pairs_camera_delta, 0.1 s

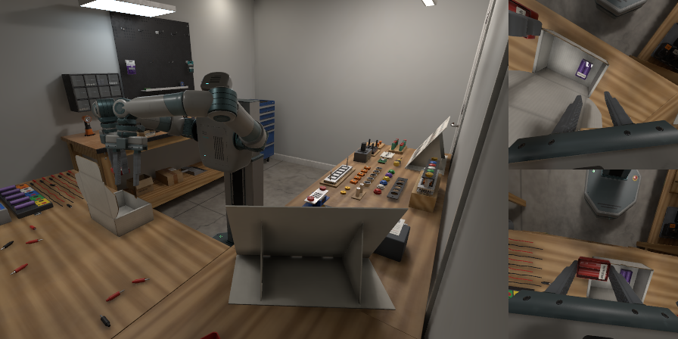R -576 -2 1134, 2 93 37, 81 20 -55, 72. L -462 45 958, -6 99 13, 100 6 0, 54. Base. Camera 569, -1 -93 -36

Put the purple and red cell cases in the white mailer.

R: position x=+7 y=+57 z=-59 rotation rx=-0.6 ry=-0.1 rz=+0.3 grip=-5 | L: position x=+22 y=-28 z=-56 rotation rx=+8.6 ry=-31.2 rz=-11.2 | base forward=+0 left=+0 turn_left=+0.0
